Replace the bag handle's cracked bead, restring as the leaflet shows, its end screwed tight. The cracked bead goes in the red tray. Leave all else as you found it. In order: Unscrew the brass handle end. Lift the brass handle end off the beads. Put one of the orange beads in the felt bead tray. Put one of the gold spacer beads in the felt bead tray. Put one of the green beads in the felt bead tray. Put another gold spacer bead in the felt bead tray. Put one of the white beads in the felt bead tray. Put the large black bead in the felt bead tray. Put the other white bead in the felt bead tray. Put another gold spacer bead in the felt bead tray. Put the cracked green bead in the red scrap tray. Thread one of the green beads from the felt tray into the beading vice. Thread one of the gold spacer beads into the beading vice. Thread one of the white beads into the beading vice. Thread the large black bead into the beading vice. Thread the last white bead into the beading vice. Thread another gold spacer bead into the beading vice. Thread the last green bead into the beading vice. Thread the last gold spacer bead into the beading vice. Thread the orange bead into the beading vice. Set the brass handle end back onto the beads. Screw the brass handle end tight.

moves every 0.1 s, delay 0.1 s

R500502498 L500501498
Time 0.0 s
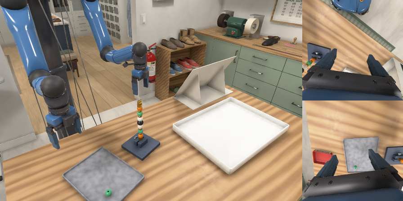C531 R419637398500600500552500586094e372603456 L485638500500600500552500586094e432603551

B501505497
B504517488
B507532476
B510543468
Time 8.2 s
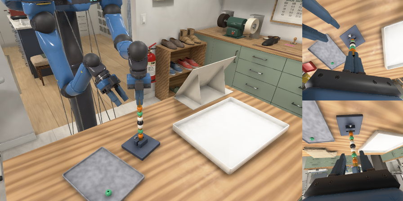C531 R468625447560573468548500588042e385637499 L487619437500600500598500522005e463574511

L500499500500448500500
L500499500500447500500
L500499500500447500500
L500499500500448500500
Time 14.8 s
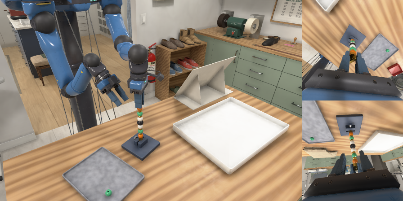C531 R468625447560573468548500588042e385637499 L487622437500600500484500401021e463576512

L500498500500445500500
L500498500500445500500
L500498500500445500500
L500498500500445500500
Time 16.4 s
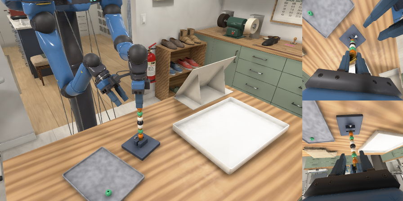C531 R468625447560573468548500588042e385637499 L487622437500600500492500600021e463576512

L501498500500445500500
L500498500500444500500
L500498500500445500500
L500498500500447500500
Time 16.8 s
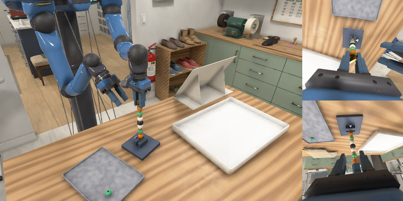C531 R467625447560573468548500588042e385637499 L487622436500600500420500560021e463575512

L500498500500456500500
L500498500500469500514
L500498500500483500500
hold
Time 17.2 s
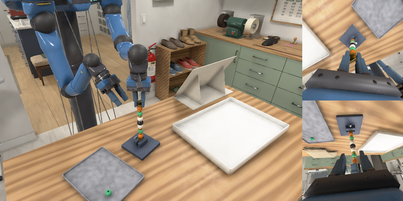C531 R468625447560573468548500588042e385637499 L487622436500600500400500506024e463575512

hold
L500500501500502500500
L500500501500512500500
L500500501500525500500
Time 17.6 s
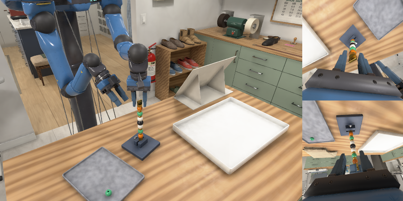C531 R468625447560573468548500588042e385637499 L487622436500600500400500507035e463575511

L500500500500539500500
L500500500500549500500
L499499500500553500500
L499500500500555500500
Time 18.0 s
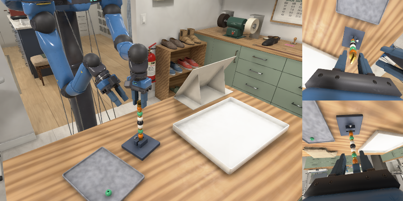C531 R468625447560573468548500588042e385637499 L487622436500600500424500565035e463575511

L500500500500555500500
L500500501500555500500
L500499501500555500500
L500499500500555500500
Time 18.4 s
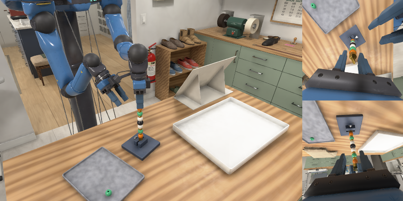C531 R468625447560573468548500588042e385637499 L487622436500600500498500600035e463575512

L500499500500554500500
L500500500500554500500
L500500500500555500500
L500499501500555500500
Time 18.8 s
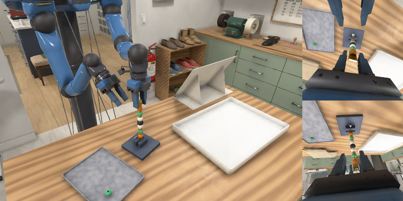C531 R468625447560573468548500588042e385637499 L487622436500600500573500569035e463575512

L500499501500554500500
L500500500500555500500
L499500500500555500500
L499500500500554500500
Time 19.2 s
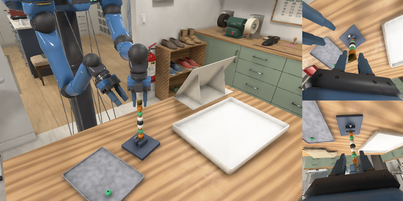C531 R468625447560573468548500588042e385637499 L487622436500600500600500491035e463575512

L500500500500554500500
L500499500500555500500
L500499501500555500500
L500500501500555500500
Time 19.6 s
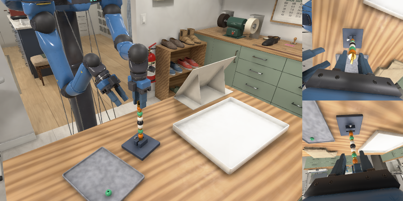C531 R468625447560573468548500588042e385637499 L487622436500600500560500420035e463575511

L500500500500555500500
L500499500499554500500
L500499500499554500500
L500500501500553499500
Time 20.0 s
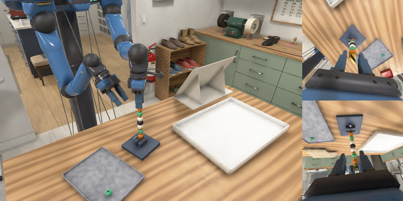C531 R468625447560573468548500588042e385637499 L487622436499600500481500402035e463575511

L500500500500545499500
L499500500500533500477
L500499500500518500500
L500499500500507500500
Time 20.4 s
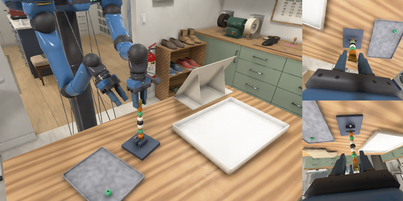C531 R468625447560573468548500588042e385637499 L487622436500600500429500430035e463575512

hold
hold
hold
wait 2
L500500500500488500500
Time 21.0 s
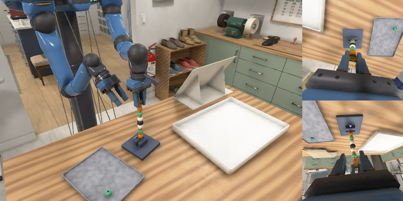C531 R468625447560573468548500588042e385637499 L487622436500600500427500432023e463575511

L500500500500474500500
L500500500500461500500
L500500500500451500500
L500500500500446500500
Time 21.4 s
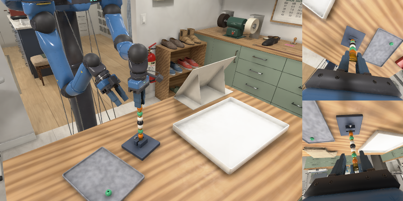C531 R468625447560573468548500588042e385637499 L487622436500600500465500406023e463575511

L500500500500445500500
L500500500500445500500
L500500500500445500500
L500500500500445500500
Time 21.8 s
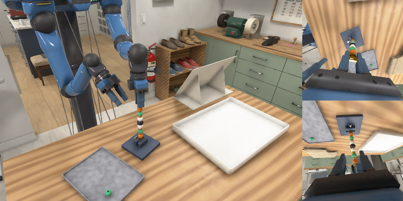C531 R467625447560573468548500588042e385637499 L487622437500600500546500411023e463575511

L500500499500445500500
L500500499500445500500
L500500499500445500500
R500500499 L500500499500445500500
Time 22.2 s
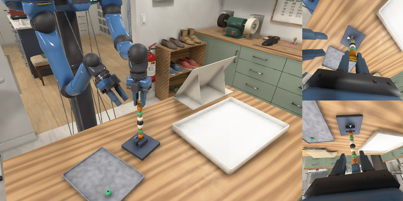C531 R467625447560573468548500588042e385637499 L487622437500600500597500476023e463575511

L500500499500445500500
L500500499500445500500
L500500499500445500500
L501499499500445500500
